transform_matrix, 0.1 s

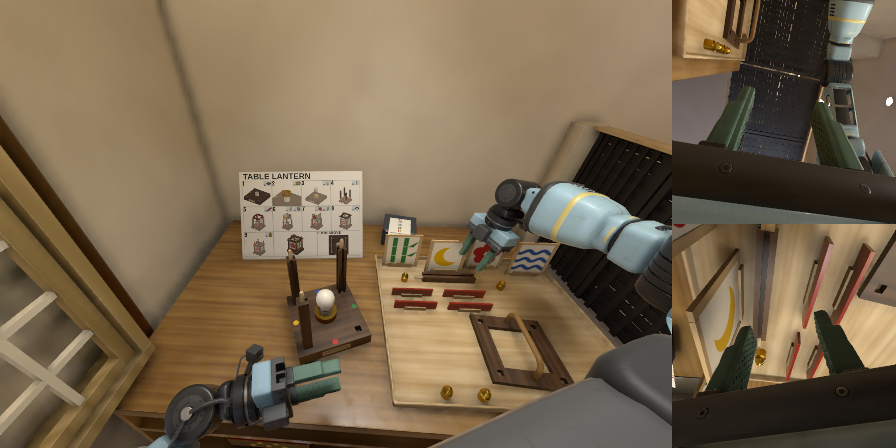R 487 -548 973, 6 21 -98, -100 -3 -7, 54. L 294 -81 1007, -7 -100 0, 0 0 100, 52. Base. Camera 103 -26 1455, 78 -25 -57, -30 -95 0
right matrix: 0.048 -0.997 0.062 0.487 -0.977 -0.034 0.212 -0.548 -0.210 -0.071 -0.975 0.973; gripper: 0.054
left matrix: 0.998 -0.004 -0.069 0.294 -0.069 0.003 -0.998 -0.081 0.004 1.000 0.002 1.007; gripper: 0.052
base: 0.000 0.000 0.000

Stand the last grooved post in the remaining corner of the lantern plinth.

right matrix: -0.209 -0.976 0.067 0.490 -0.948 0.219 0.230 -0.576 -0.239 -0.015 -0.971 0.944
left matrix: 0.998 -0.005 -0.069 0.294 -0.069 0.003 -0.998 -0.081 0.005 1.000 0.003 1.008
